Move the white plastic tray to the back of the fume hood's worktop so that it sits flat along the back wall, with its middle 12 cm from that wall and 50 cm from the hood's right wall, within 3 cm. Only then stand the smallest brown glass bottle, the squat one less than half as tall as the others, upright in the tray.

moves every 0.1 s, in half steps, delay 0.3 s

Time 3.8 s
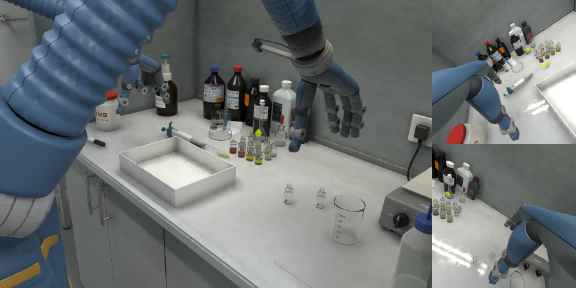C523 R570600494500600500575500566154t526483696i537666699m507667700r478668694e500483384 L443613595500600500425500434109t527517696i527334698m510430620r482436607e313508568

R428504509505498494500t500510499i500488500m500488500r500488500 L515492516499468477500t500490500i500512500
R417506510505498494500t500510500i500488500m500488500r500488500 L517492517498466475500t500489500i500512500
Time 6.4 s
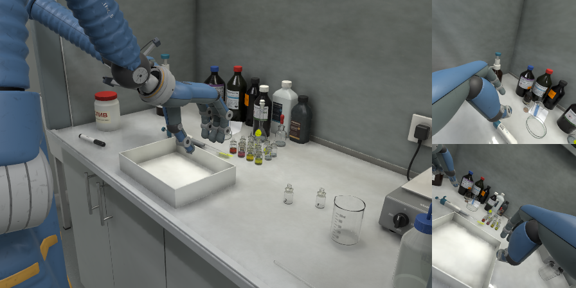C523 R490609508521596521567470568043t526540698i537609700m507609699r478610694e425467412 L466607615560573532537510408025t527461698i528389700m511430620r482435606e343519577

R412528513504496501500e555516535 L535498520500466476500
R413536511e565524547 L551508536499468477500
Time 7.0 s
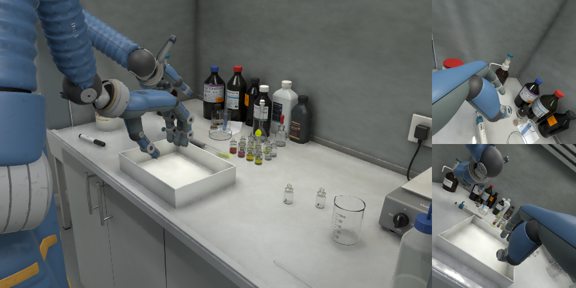C523 R465616512525594525565465567043t526540698i537609700m507609699r478610694e433471420 L476608623561560552567496425025t527461698i528389700m511430620r482435606e365525576

R470516503e542522528 L535514530
R482506500e531512516 L516502512
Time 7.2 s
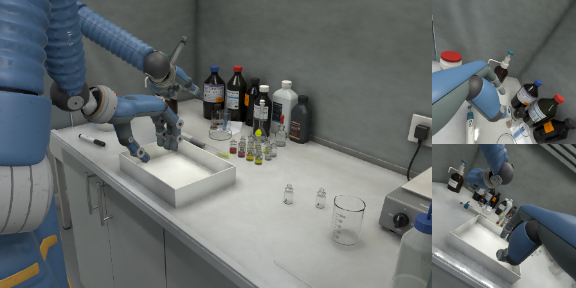C523 R458621513526593525565464568043t526540698i537609700m507609699r478610694e437474425 L485612631560558555571493430025t527461698i528389700m511430620r482435606e373529575

hold
hold
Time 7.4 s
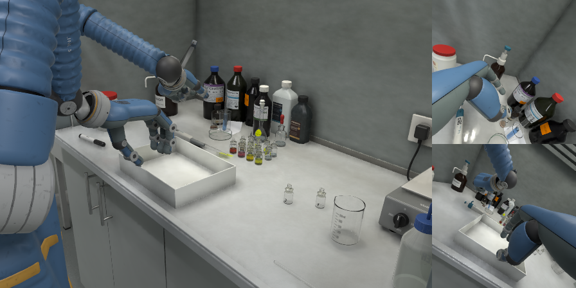C523 R455623514525594525564465568043t526540698i537609700m507609699r478610694e440476428 L489615635560558555571493430025t527461698i528389700m511430620r482435606e376532575

hold
hold
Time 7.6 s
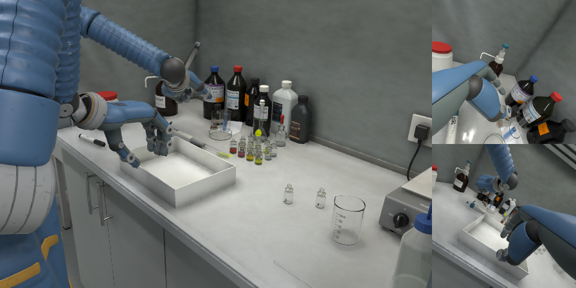C523 R454623514524594525564465568043t526540698i537609700m507609699r478610694e441476428 L490615635560557555571493430025t527461698i528389700m511430620r482435606e377532575

hold
hold
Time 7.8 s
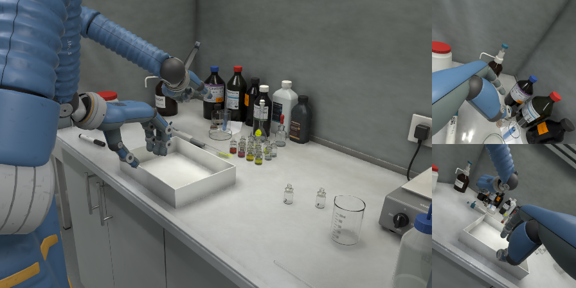C523 R454623514524594525564465568043t526540698i537609700m507609699r478610694e442476428 L490614635561557555571493430025t527461698i528389700m511430620r482435606e377532575

R500496494 L498494496
R500494494 L500492494
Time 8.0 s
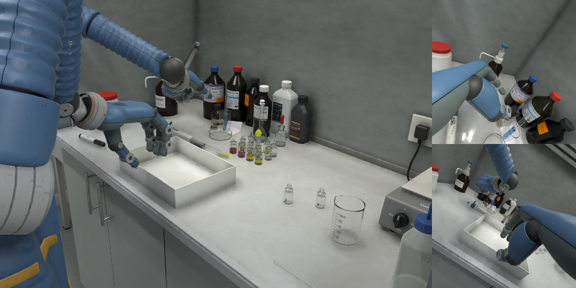C523 R454623514524594525564466568043t526540698i537609700m507609699r478610694e442476428 L490615635561557555570493429025t527461698i528389700m511430620r482435606e377532575

hold
hold
